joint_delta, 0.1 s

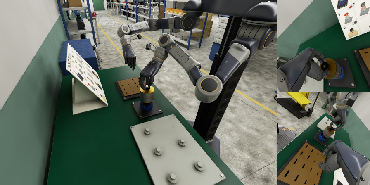R joints 58 81 -89 80 116 -76 -73, 479 -231 154, 0 0 -100, 0 100 0, 14, tips 15 27 124, 15 67 125, 6 43 74, -10 40 66, -21 39 59. L joints 10 58 -72 99 20 -111 85, 480 18 154, 0 -1 -100, -94 -35 0, 28, tips 15 -25 124, 24 -67 125, 6 -68 125, -10 -40 66, -21 -39 59. Torso joints 605. Base. Camera 745 612 564, -28 -77 -58, -94 35 -1

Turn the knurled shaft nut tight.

R499500500500500500501499t500500500i500500500m500500499l500500500 L602505461554568649305481t504465485i498516494m499516492r500500498l500500498 B500500500
